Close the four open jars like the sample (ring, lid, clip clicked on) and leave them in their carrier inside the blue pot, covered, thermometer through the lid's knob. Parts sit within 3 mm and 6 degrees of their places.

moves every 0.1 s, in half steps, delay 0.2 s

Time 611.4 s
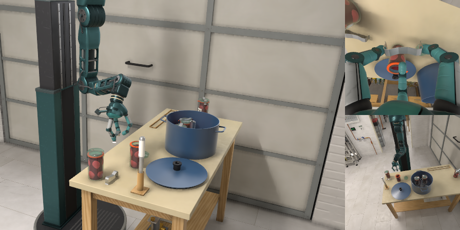C520 R450664624521598498562489578057t500452652i544525652m490506643e400622683

R453476381498546501500
R452488383499546503500t500528493i464480488
R457498399499540503500i464480488m499501500
R470506422497530502500i464481488
R485506457497518502500i464481488
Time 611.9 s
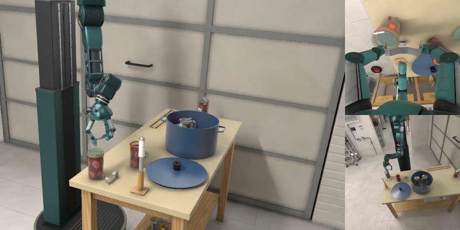C520 R438658595518598491587488548058t500452652i544526652m489506644e414621664

R494500487t500529493i463480488m501500500
Rt500530492i462479487m502499499
Ri461479487
Ri461480487
Ri462480487
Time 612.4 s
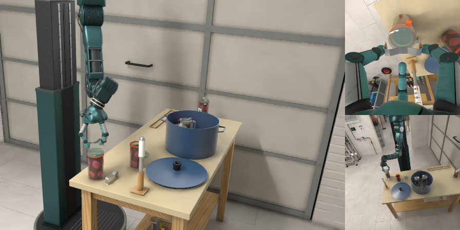C520 R434658584516598487593490535058t500452652i544526652m489506644e416619656

R502514499t500529493i462480488m499500501
R501536497i463480488
R499544498i463481488
R500534500i463481488
R500526500t500528493i463481488
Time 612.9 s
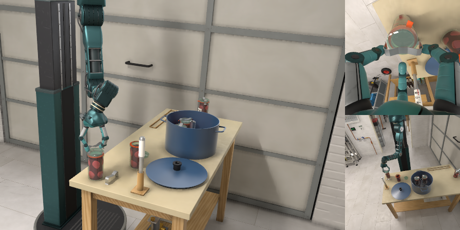C520 R434664584516598487593490535058t500452652i544526652m489506644e416620656

R500522500i463481489m499501500
R500522500i464482489
R500526500i464482489
R500528500
R500526500t500528493i464479489m501500500
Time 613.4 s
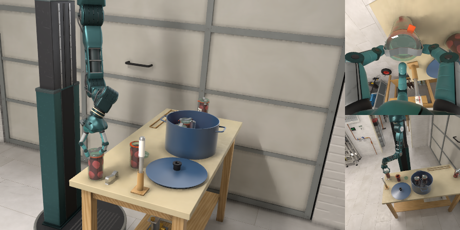C520 R434669584516598486593490535058t500452652i545526652m489507644e415620657

hold
hold
R501512502
R501496502
R504474502499496498500t500527494i465480490m499501500
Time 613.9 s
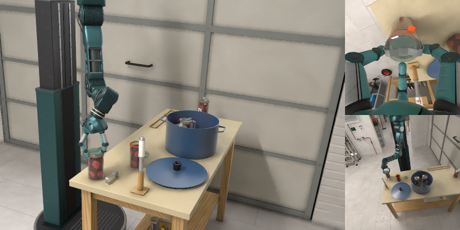C520 R434669584515598487593490535058t500453652i545526651m489506644e416620657

R513450506499492498500
R537432517499480498500
R560430528499470498500t500528493i464479489
R572428532500462500500i463479488m501499499
R578434533500458500500
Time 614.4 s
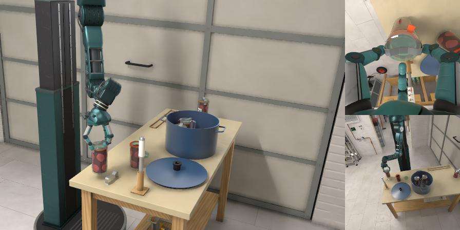C520 R440659586517598489589489545059t500453652i545526652m488507644e416620657

R581440534500458500500
R580442537500458500500
R580440540500458500500
R581442541502456499500
R582450543502454499500
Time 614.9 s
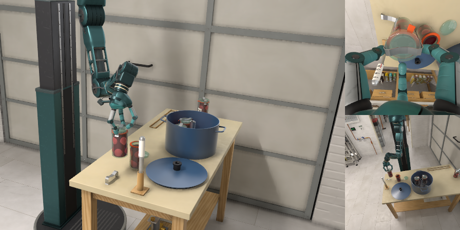C520 R461642596520598495565490575058t500453652i545526652m489506644e424618656

R584460546500454500500
R586470550501452502500
R586476554501452502500
R584476558500450500500
R582476559501450497500
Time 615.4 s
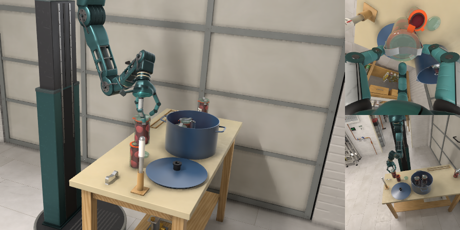C520 R485632609519598505526490596058t500453652i545526652m489506644e435614655

R580478563502450499500
R578478564500450500500
R578476567500452500500
R575476571500452500500
R572476573499450498500
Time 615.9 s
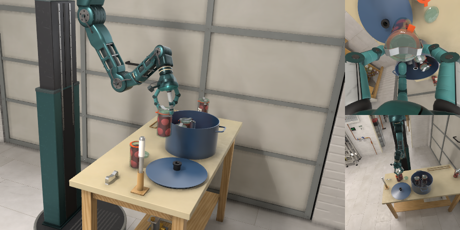C520 R508627627515598514478490597058t500453652i545526652m489506643e447610658

R570478574501450497500
R569484575502452499500
R569490575500452500500
R568494578499452498500
R563502576499454498500
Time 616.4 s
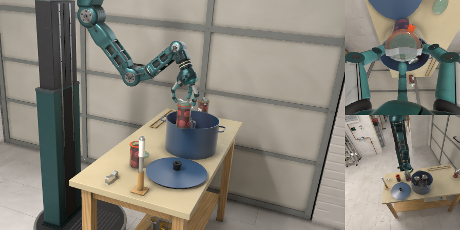C520 R528622648507598519436489576058t500453652i545526652m489506643e459603663

R550524563500462500500
R537548547502472499500
R528572532501480497500
R520588525499484498500
R513596518499488498500
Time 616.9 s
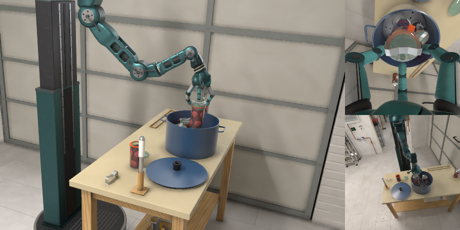C520 R542631665499598521413489548058t500453652i545526652m489506643e467597669

R510594512499492498500
R503582505
R500560500
R498532497
hold
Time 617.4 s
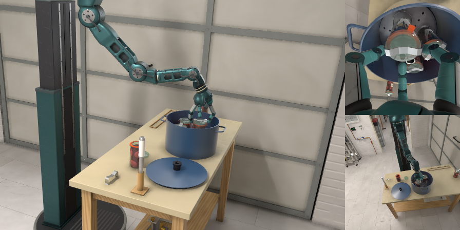C520 R545656670497598521409489540058t500453652i545526652m489506643e465599671

hold
hold
hold
hold
R497494499
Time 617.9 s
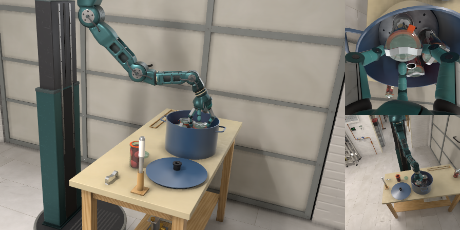C520 R545658669498598521409489541058t500453652i545526652m489506643e465599671

hold
hold
R500494500
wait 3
R498508497
R496522493
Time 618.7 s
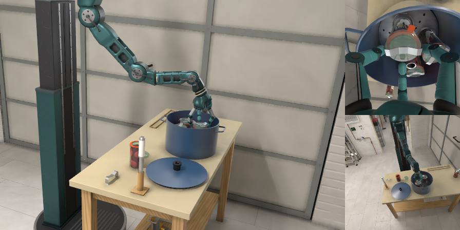C520 R545658669498598521409489541058t500453652i545526652m489506643e465599671

R495524496
R496520498499500498500
R497518499
R498516501
R500506500
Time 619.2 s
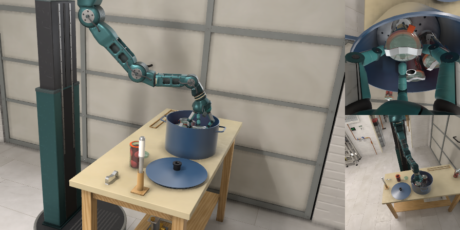C520 R545663668498598521409489541058t500453652i545526652m489506643e464600671

hold
hold
Rt500485500i508505500m500500501
Rt500477499i513507500
R497500499t500470497i517510499
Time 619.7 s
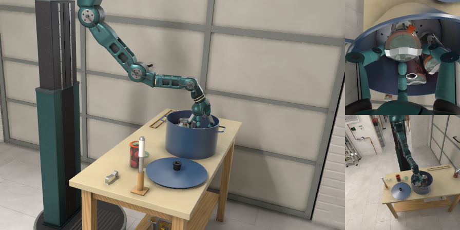C520 R545666668498598521409490541058t500452652i545526652m489506644e465599671

R498506501t500487498i510506499
Rt500506501i498499500
Rt500523502i492495501
Rt500519502
Rt500507500
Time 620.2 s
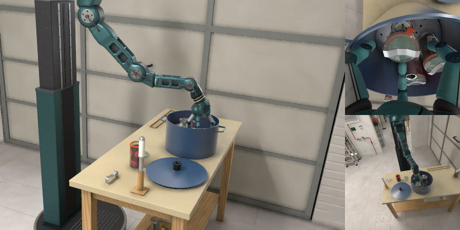C520 R545667668498598520409490541084t500430651i558533652m489506644e465600671

Rt500497500i498499500
Rt500494500
Rt500497500
hold
hold
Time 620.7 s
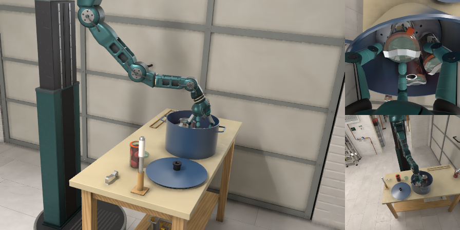C520 R545667668498598520409490541069t500442653i551529653m489506644e465599671

hold
hold
R500500500
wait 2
R500476500
R500450500
R500438500
R500438500
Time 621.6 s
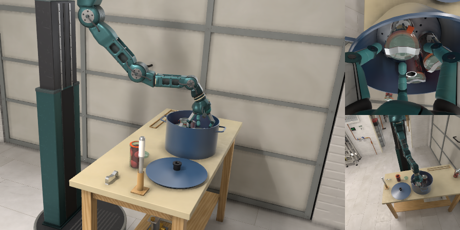C520 R545663668499598520409490541070t500442653i550529653m489506644e464600671

R500460500
R500486500
hold
hold
R480494484498506501500t500503500i498499500m478513507
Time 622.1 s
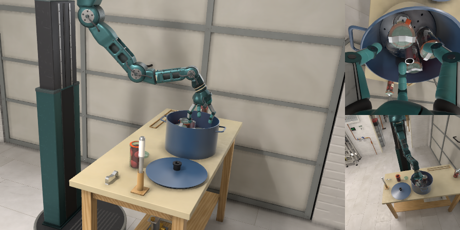C520 R545653668498598520409490541070t500442653i550529653m489506644e464600671

R456488464496516500500t500505500i496498500m468518508
R431484447494524499500t500505500i496498500
R414482436493530500500t500505500i496498500
R401492437492534503500t500505500i496498500
R395504443490536504500t500501500i499499500m499500500
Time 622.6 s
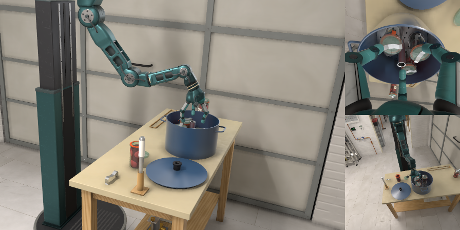C520 R534650659502599517416492553086t500447653i547527653m461523652e457606670

R391514455490536504500t500504499i494496499m506496499
R388522469492536505500t500501500i498499500m499500500
R397546483492532505500
R409570494492528505500
R418586502494524506500
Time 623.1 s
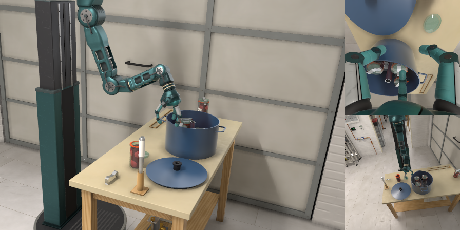C520 R508652647504600509436496577079t500451652i542524652m461523652e434618671

R426594507494522506500
R428596510495522503500
R429592512495520503500
R440576510495516503500
R455558507497512502500
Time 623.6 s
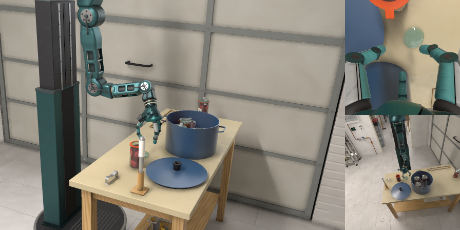C520 R483677648501600502458499591082t500451653i543525652m457525652e412623676

R475532506
R494510502500502500500
hold
hold
R500526500
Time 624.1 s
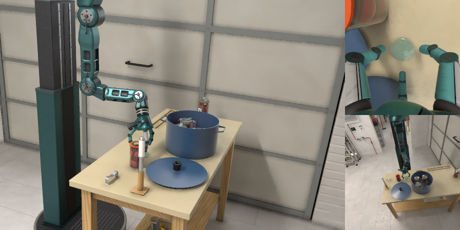C520 R475688649500600500465500594082t500451653i543525652m457525652e404623678

R500552500
R500552500
R500538500
R500520500
hold
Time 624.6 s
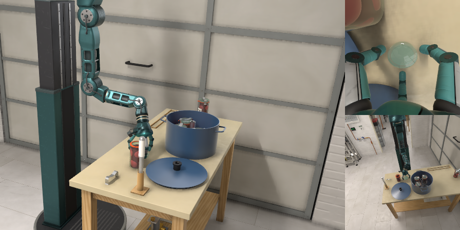C520 R475697649500600500465500594082t500451653i543525652m457525652e406623678

hold
R500502500t500503500i498499500m502499500
Rt500508500i493496500m507496500
Rt500512500i490494500m510494500
Rt500512500i490494500m510494500
Rt500500499i490494500m509495500
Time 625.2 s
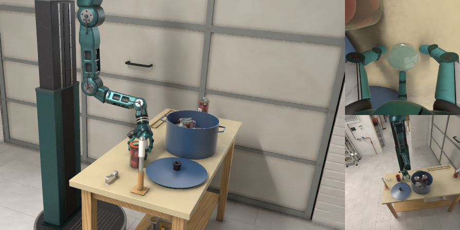C520 R475698649500600500465500594079t500454653i542525652m458524652e406623678

R498496501t500503499i497498500m503498500
R498468501t500507498i492496498m507496498
R499434498t500512498i489494497m511494497
R500400496t500510498i488493497
R498380489
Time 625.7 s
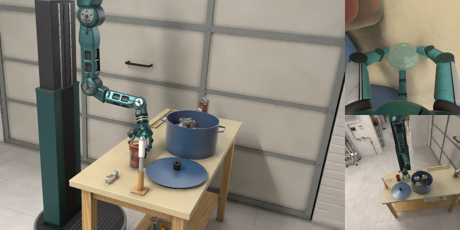C520 R475695649500600500465500594068t500459653i538522653m464521653e405623678

R496380467
R492392443
R490420414
R489452393
R486484400
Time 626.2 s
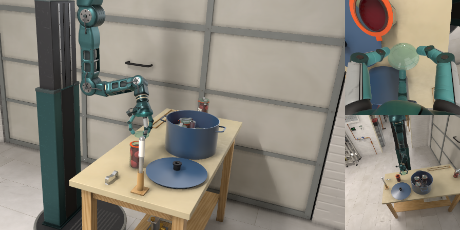C520 R474666642501600500465500594066t500460653i537522653m464521653e406623678

R487506420
R494508457498502501500
hold
R501500502498500501500
hold
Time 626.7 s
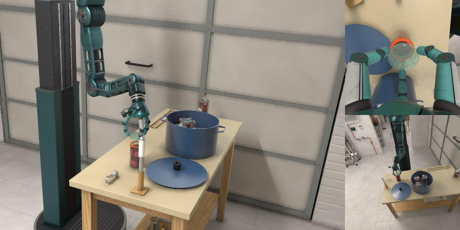C520 R471661619500600501465499594066t500460653i537522653m464521653e414622672

R500504500
R500520500
R502536499
R503538501
R501528502
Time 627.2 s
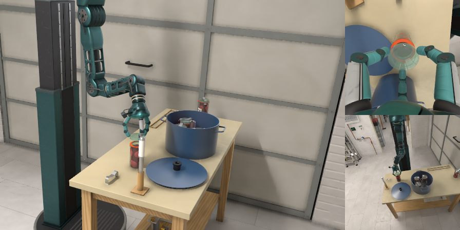C520 R471663619500600500465500594066t500460653i537522653m464521653e413622673

R500514500
R500504500
hold
hold
Rt500508498i490494497m510495497
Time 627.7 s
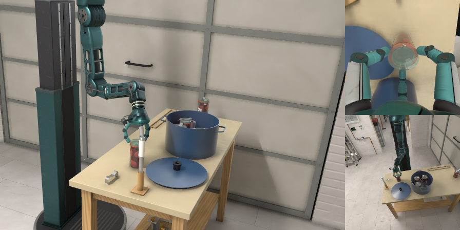C520 R471669619500600500465500594066t500460653i537522653m464521653e412622673

R500500500500498500500t500503499i496497499m504498499
R500498500t500499500i501500500m499500500
Rt500499500m499501500
Rt500498500i501501500m498501500
R500494500t500498500i502501500m498501500
R497472495501506497500t500495500i504502500m496502500
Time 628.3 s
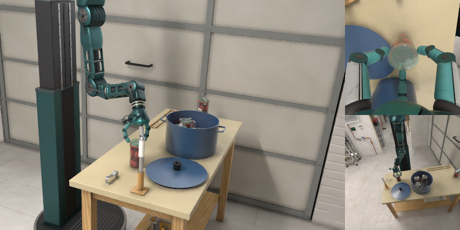C520 R471669619500600500465500594070t500459653i539522653m463522653e412622673

R494454487502512496500t500490500i508505500m492505500
R486466474507526493500t500485500i512507500m488507500
R477490460511540488500i509505500m491505500
R474506452512546485500i504502500
R472514449511550484500
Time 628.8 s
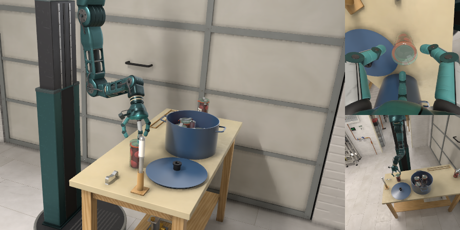C520 R470662616503600502475498597088t500448653i546527653m455526653e414622672

R472520449510550482500
R471524450507550481500
R472530452504550481500
R472534452504550481500
R472534452502552480500
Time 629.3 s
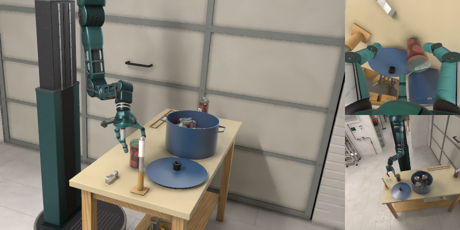C520 R463666603523597507520488597100t500442653i550529653m450529653e414622667

R472532452499552479500
R473534453497550481500
R474532455495548482500
R478526462493542485500
R484520470494532490500
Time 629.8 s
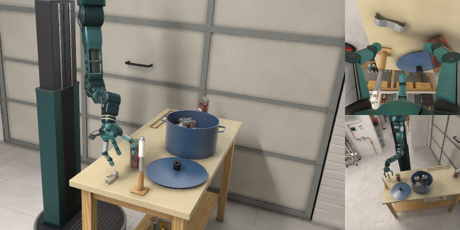C520 R456675589542590493560478577100t500442653i550529653m450529653e412622665

R490512485497518495500
R497504495
hold
hold
R503526501500500500500
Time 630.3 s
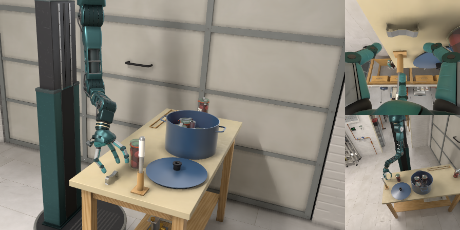C520 R452680582546586479575474561100t500442653i550529653m450529653e412622665

R503554501500502500500
R500558500
R500546500
R500526500
hold
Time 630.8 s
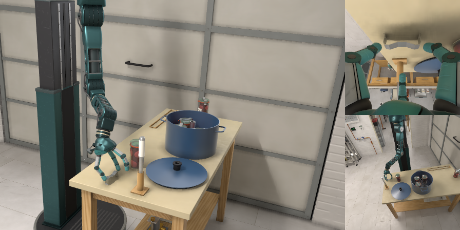C520 R452690582546586478576474560100t500442653i550529653m450529653e413621664

R498500501
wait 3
Rt500506500i496497500m505497500
R500500500499498498500t500512500i491495500m510494500
Rt500512500i490494500m510494500
Rt500511500i490494500m510494500
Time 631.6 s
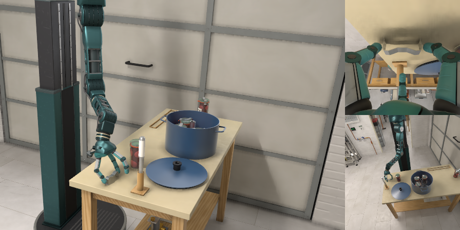C520 R452692582546586478576475560098t500443653i550529653m451528653e413621663

Rt500505499i491495499m506496499
Rt500519496i474485494m521488494
Rt500531490i459476484m533481485
R500496500t500535489i456475482m533481484
R503472505500496500500t500539487i452473478m523487487
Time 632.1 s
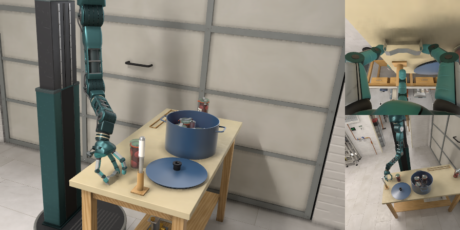C520 R452692582547586478575474561076t500451653i545526653m467519651e413621663

R506446513500488500500t500538488i453473480m507496498
R515436528500472500500t500535489i456475482m497502505
R523438544500456500500t500532491i459477485m491505508
R528440551500448500500t500529493i463479488m490506507
R529444553502448499500t500527494i465481489m492505504
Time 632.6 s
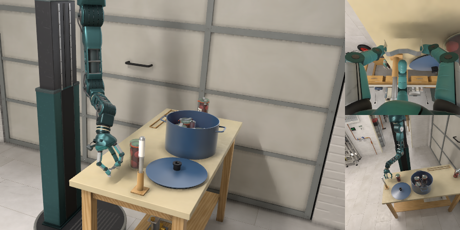C520 R454682585549586483568475569051t500453652i544526652m497501639e411622667

R529444553502448499500t500525494i466481490
R529446553500446500500i467482490
R530446552500446500500t500528493i465480489m501499499
R530446552502446499500t500529493i462479488m504498498
R530452552502446499500t500530492i462479487m504498497
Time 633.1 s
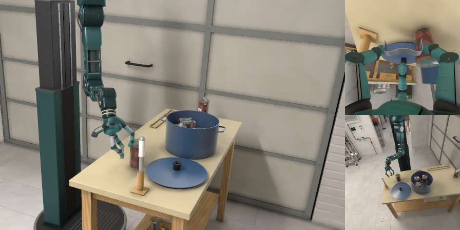C520 R462666600551586508527475593060t500452652i544526652m487508645e409622671

R530464552502448499500
R530480552502448499500i462479488m501500500
R529494550502450499500t500529493i462480488m499500501
R525504543502458499500i462480488
R519508533500468500500i463480488
